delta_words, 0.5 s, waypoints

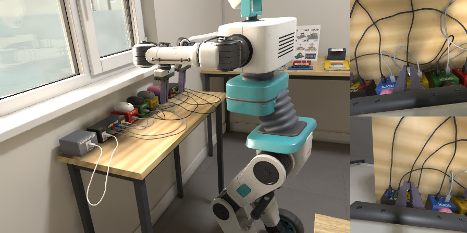R 0 427 1547, -11 99 6, -46 0 -89, 10. L -92 425 1366, -11 99 4, -44 -1 -90, 10. Base. Camera 471, -3 36 93, 100 9 0

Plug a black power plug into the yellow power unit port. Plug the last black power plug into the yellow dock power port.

R left 12 down 5 away 5 ccw 1 close 10 L left 15 down 8 away 6 tipaway 0 close 10 B500500500
